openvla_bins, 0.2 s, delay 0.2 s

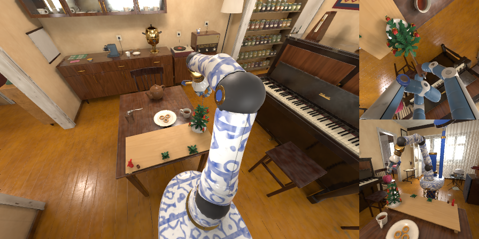R 142 -149 729, 31 39 87, 64 -76 11, 24, tips 0 28 102, 14 7 147, -14 8 147. Base. Head -18 47. Camera 778, 0 -68 -73

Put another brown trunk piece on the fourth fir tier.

128 139 139 141 138 119 16 128 128 128 128 128 128 128 128 128 128 128 128 128 128
